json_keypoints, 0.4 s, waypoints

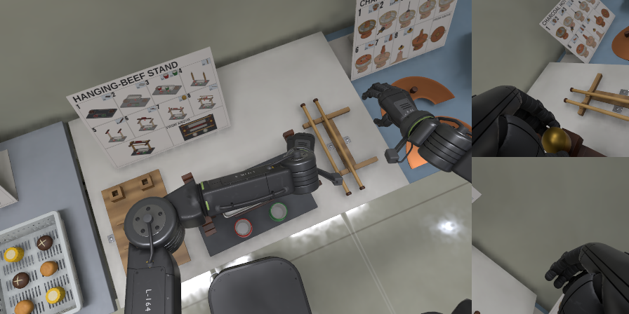R 521 -340 373, 34 3 -94, 94 8 34, 48, tips 7 9 104, 18 70 105, 3 70 105, -10 69 102, -23 71 91. L 479 -187 268, -6 -13 -99, -92 39 0, 23, tips 13 -23 104, 19 -59 107, 3 -58 108, -8 -34 55, -18 -33 50. Base. Camera 295 45 1047, 27 -7 -96, -25 -97 0
{"right": {"points": [480.9, -344.2, 486.0, 489.1, -342.7, 361.5, 553.3, -337.3, 384.6], "thumb": [6.9, 9.3, 103.7], "index": [18.1, 70.3, 104.9], "middle": [3.0, 70.4, 104.8], "ring": [-10.5, 69.4, 102.3], "little": [-23.4, 71.1, 91.4]}, "left": {"points": [486.4, -171.6, 387.1, 459.7, -178.5, 268.4, 499.0, -195.3, 268.3], "thumb": [13.0, -23.0, 103.9], "index": [18.5, -59.1, 106.7], "middle": [3.0, -57.8, 108.0], "ring": [-8.4, -34.0, 55.3], "little": [-18.0, -32.8, 50.0]}, "base": [0.0, 0.0, 0.000]}

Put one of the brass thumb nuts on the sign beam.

{"right": {"points": [481.9, -343.5, 486.0, 489.3, -343.2, 361.5, 553.5, -337.2, 384.0], "thumb": [6.6, 8.9, 103.8], "index": [17.8, 70.7, 104.9], "middle": [3.0, 70.7, 104.4], "ring": [-10.4, 69.7, 102.3]}, "left": {"points": [486.7, -171.3, 384.5, 452.6, -175.3, 265.7, 507.1, -198.6, 265.6], "thumb": [9.5, -7.5, 103.4], "index": [18.6, -66.9, 106.6], "middle": [3.0, -64.6, 107.9], "ring": [-8.5, -34.4, 55.3], "little": [-17.3, -32.8, 50.1]}, "base": [0.6, -0.3, 0.000]}
